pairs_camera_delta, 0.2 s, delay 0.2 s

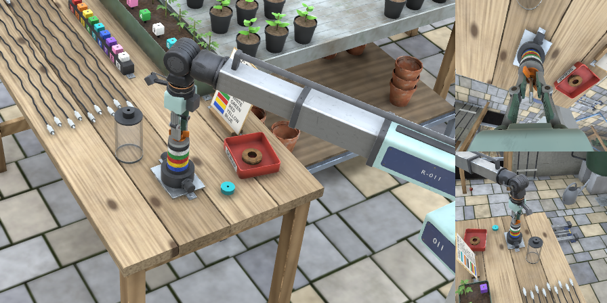R -123 -53 1926, -7 74 67, 53 -54 66, 18. Base. Camera 1421, 7 -74 -67

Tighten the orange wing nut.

position x=+0 y=+0 z=+0 rotation rx=-0.9 ry=+9.1 rz=+8.1 grip=-18
